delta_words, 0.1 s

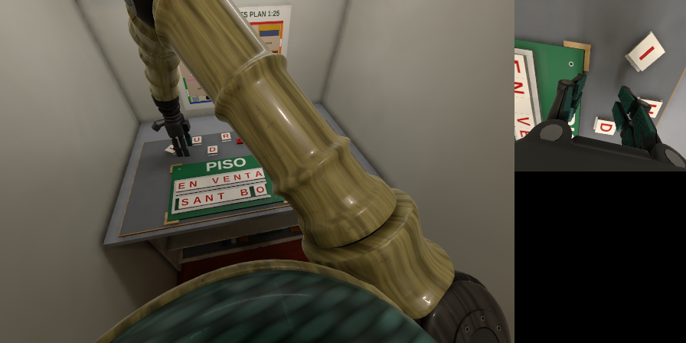R -314 571 650, 1 100 -1, -6 1 100, 57. Head -25 48. Camera 648, 0 74 67, 100 0 0

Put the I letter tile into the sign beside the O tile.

R left 52 down 12 away 33 tipaway 1 cw 16 tipleft 1
